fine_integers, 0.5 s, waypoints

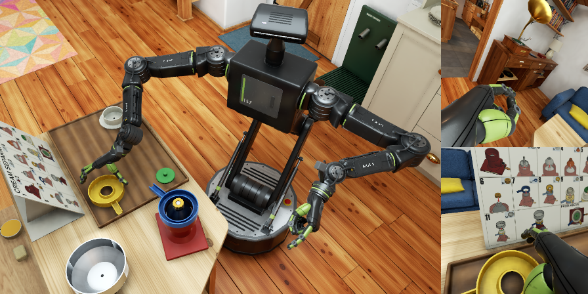R 605 -357 829, 43 25 -87, 49 -87 0, 96, tips 15 -33 110, 21 126 110, 4 127 111, -12 127 108, -30 123 87. L 519 297 1019, 64 -63 -43, -70 -71 0, 0, tips 32 -78 94, 29 -110 121, 6 -40 64, -10 -37 59, -22 -38 54. Base. Camera 1061 375 1965, -57 -31 -76, -52 85 3
60496,-35718,82935,-28145,-7392,-7526,9600,1482,-3291,10959,2126,12637,10998,393,12655,11128,-1228,12725,10775,-3007,12250,8660,51940,29695,101947,21819,-8971,13814,0,3247,-7798,9438,2900,-10977,12102,560,-4002,6368,-956,-3746,5859,-2176,-3767,5449,0,0,0

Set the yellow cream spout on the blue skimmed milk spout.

60756,-35773,79568,-28145,-7385,-7528,9600,1482,-2891,11309,2126,12137,11399,393,12155,11528,-1228,12225,11175,-2807,11750,9160,51927,29683,101961,21816,-8971,13819,0,3328,-7781,9426,2867,-10955,12131,563,-4004,6360,-958,-3749,5847,-2230,-3686,5488,-6,-4,-2
